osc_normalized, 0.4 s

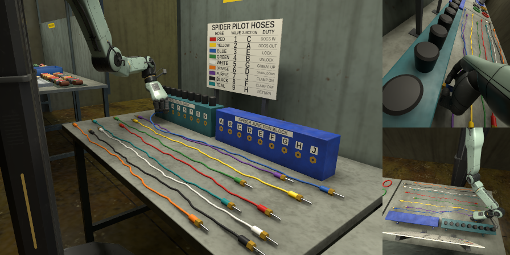R 477 331 54, 13 22 -97, 11 -97 -20, 5, tips 23 39 128, 24 72 131, 8 54 76, -14 51 67. Base. Camera 62 -1089 415, 36 89 -29, 93 -38 0

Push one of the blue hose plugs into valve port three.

[-0.181, -0.056, 0.011, 0.012, -0.019, 0.199, 0.92, -0.003, 0.001, 0.001, -0.001, -0.001, -0.002, 0.000, -0.006, 0.044, 0.003, -0.010, 0.041, 0.000, 0.000, 0.000]
